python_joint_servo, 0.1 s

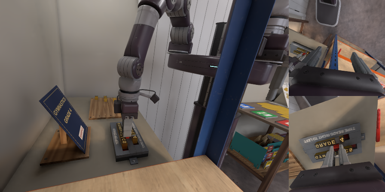R joints -21 54 35 68 0 24 43, 457 -36 900, -1 0 -100, 38 93 -1, 17. L joints 5 6 16 144 0 14 -5, 269 209 1111, 0 0 -100, 0 100 0, 94. Torso joints 872. Base. Camera 672 307 1166, -60 -74 -30, -79 60 11
right.servo_j([-0.365, 0.935, 0.609, 1.192, 0.008, 0.415, 0.744])
right.gripper.move(0.017)
left.servo_j([0.092, 0.099, 0.277, 2.512, -0.003, 0.249, -0.088])
left.gripper.move(0.094)
torso.move(0.872)
base.move(0.000, 0.000, 0.000)

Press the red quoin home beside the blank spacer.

right.servo_j([-0.366, 0.904, 0.610, 1.213, 0.004, 0.423, 0.749])
right.gripper.move(0.009)
left.servo_j([0.092, 0.098, 0.277, 2.514, -0.003, 0.248, -0.089])
